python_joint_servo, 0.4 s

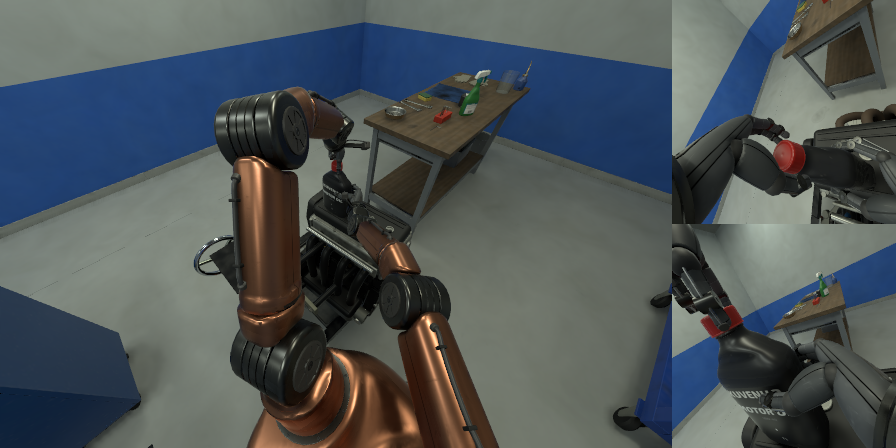R joints -47 98 5 38 4 -19 59, 499 489 1061, 0 97 -25, 100 0 -1, 48, tips 13 13 105, 18 73 106, 4 74 106, -11 74 102. L joints 19 22 -11 87 -43 31 44, 502 514 1156, -1 -1 -100, -67 -74 1, 54, tips 12 -6 104, 20 -73 105, 5 -73 105, -8 -34 55. Torso joints 217. Camera 35 56 1604, 46 46 -76, 71 -71 0
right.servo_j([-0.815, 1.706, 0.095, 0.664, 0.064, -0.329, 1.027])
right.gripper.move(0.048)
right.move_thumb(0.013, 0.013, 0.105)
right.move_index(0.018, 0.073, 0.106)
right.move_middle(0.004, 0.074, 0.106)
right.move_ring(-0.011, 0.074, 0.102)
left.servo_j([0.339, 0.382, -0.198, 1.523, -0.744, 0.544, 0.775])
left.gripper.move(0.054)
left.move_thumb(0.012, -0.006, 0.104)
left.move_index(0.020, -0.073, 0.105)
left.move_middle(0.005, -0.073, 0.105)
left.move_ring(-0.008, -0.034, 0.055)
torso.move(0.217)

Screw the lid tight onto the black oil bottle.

right.servo_j([-0.813, 1.706, 0.097, 0.665, 0.062, -0.328, 1.030])
right.gripper.move(0.034)
right.move_thumb(0.016, 0.057, 0.086)
right.move_index(0.017, 0.047, 0.101)
right.move_middle(0.003, 0.058, 0.103)
right.move_ring(-0.011, 0.068, 0.102)
left.servo_j([0.092, 0.610, -0.453, 1.238, -0.759, 1.066, 1.535])
left.move_ring(-0.008, -0.033, 0.055)
